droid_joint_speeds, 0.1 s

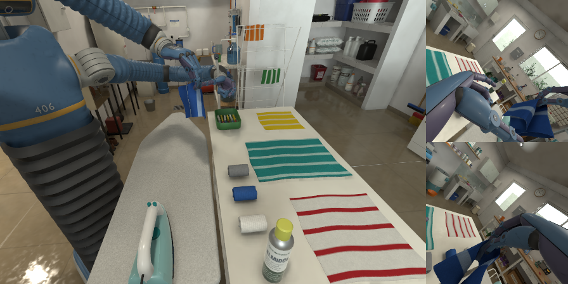R joints 135 -14 -106 103 70 -85 123, 519 363 1287, 46 1 -89, 89 -4 46, 1, tips 17 33 144, 23 49 142, 6 48 141, -10 80 137. L joints 131 117 -126 120 144 -38 31, 478 517 1222, 19 -98 2, -97 -18 16, 85, tips 15 27 139, 15 -111 143, 6 -35 81, -9 -32 71. Torso joints 466. Camera 1014 -113 1514, -55 62 -55, 76 65 -3

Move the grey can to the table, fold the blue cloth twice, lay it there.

[-0.41, -0.10, 0.24, -0.34, 0.05, -0.86, 0.09, 1.00, 0.000, 0.000, 0.000, 0.000, 0.000, 0.000, 0.000, 0.000, 0.000, 0.000, 0.000, 0.000, -0.08, -0.06, 0.06, 0.07, -0.09, 0.19, 0.17, 0.27, 0.000, 0.000, 0.000, 0.000, 0.000, 0.000, 0.000, 0.000, 0.000, 0.000, 0.000, 0.000, -0.007]
